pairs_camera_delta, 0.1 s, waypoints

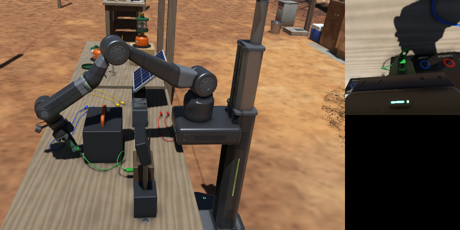R -428 141 1464, 41 79 46, -11 -46 88, 17. Base. Camera 864, 6 -89 -45

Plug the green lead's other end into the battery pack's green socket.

position x=+1 y=+1 z=-1 rotation rx=-0.1 ry=+0.6 rz=-0.2 grip=-8 | base forward=+0 left=+0 turn_left=+0.0
